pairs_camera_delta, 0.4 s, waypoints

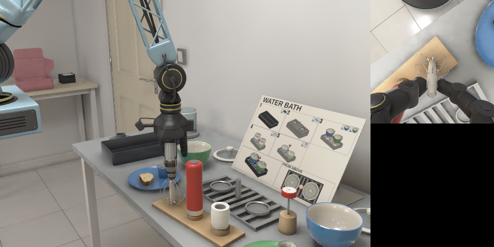R -38 135 1097, 2 96 29, 5 -29 96, 11, tips 0 -19 176, 30 115 165, 0 15 178, -30 115 165. Camera 571, -2 -96 -29

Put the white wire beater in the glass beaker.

position x=+0 y=-8 z=-2 grip=-11 thumb thumb_x=+0 thumb_y=+3 thumb_z=-1 index index_x=+0 index_y=-8 index_z=+5 middle middle_x=+0 middle_y=-7 middle_z=-2 ring ring_x=+0 ring_y=-8 ring_z=+5
